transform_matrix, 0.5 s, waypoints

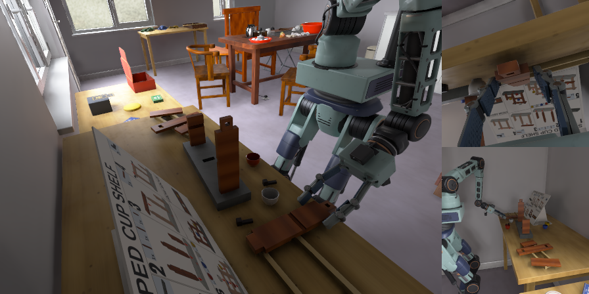R 448 307 37, 84 -9 -53, 11 99 1, 67. Base. Camera 824 525 459, -43 -73 -54, -84 54 -5
matrix: -0.525 0.106 0.845 0.448 0.062 0.994 -0.086 0.307 -0.849 0.008 -0.528 0.037; gripper: 0.067
base: 0.000 0.000 0.000

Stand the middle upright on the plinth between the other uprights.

matrix: -0.525 0.105 0.845 0.448 0.062 0.994 -0.085 0.307 -0.849 0.008 -0.528 0.037; gripper: 0.018
